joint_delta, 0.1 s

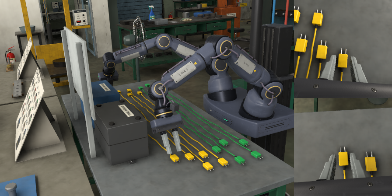R joints 10 57 -10 42 -42 71 84, 642 -489 890, 1 -50 -87, -100 -4 1, 29. L joints -13 55 -29 61 -29 68 100, 611 349 890, -2 50 -87, 100 4 0, 29. Torso joints 453. Camera 1033 1238 1456, -33 -88 -35, -93 37 -6

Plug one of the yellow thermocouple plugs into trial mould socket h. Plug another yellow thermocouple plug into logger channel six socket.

R510507518507481491514500 L504511500506500484508500
